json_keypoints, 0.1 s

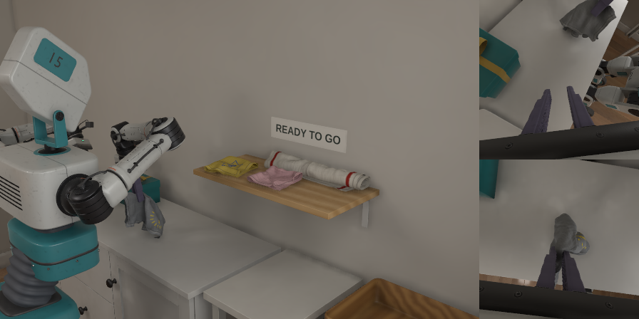R 413 101 191, 19 2 -98, -1 -100 -2, 11. L 391 384 206, 7 -52 -85, -77 -57 29, 32. Base. Camera -529 -1360 839, 68 68 -29, 71 -71 -1
{"right": {"points": [389.5, 99.4, 308.7, 412.8, 116.9, 191.3, 412.6, 85.8, 190.8]}, "left": {"points": [382.6, 446.7, 308.0, 371.1, 369.3, 213.4, 411.3, 399.1, 198.5]}, "base": [0.0, 0.0, 0.000]}

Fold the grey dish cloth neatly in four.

{"right": {"points": [373.6, 96.8, 288.5, 393.4, 110.3, 170.2, 393.2, 84.9, 170.0]}, "left": {"points": [390.0, 434.1, 307.3, 380.2, 357.1, 212.1, 420.3, 387.4, 197.8]}, "base": [0.0, -0.1, 0.000]}
